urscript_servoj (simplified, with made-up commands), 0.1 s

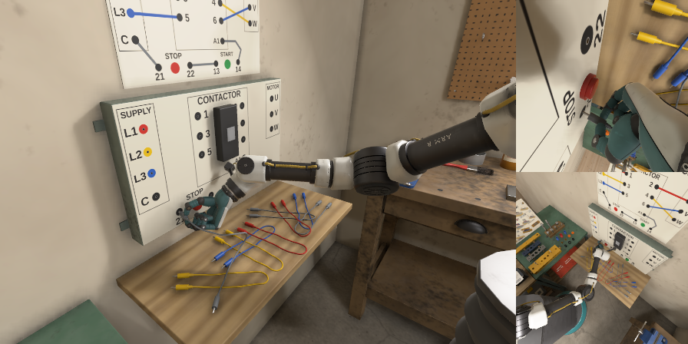R joints 19 47 65 80 -47 130, 574 -554 134, 96 28 3, 4 -4 -100, 1, tips 18 34 107, 18 56 108, 6 45 63, -10 43 56, -22 42 51. Torso joints 448. Base. Camera 471 105 549, -14 -90 -41, -99 16 -2
servoj([0.3297, 0.8244, 1.1322, 1.4015, -0.8277, 2.2620])
rq_move(251)
set_thumb([0.018, 0.034, 0.107])
set_index([0.018, 0.056, 0.108])
set_middle([0.006, 0.045, 0.063])
set_ring([-0.010, 0.043, 0.056])
set_little([-0.022, 0.042, 0.051])
set_torso([0.448])
set_base([0.000, 0.000, 0.0000])

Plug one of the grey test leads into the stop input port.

servoj([0.3270, 0.8270, 1.1370, 1.4011, -0.8267, 2.2661])
rq_move(255)
set_thumb([0.019, 0.041, 0.104])
set_index([0.020, 0.048, 0.104])
set_little([-0.021, 0.042, 0.051])
set_base([0.000, 0.000, 0.0003])
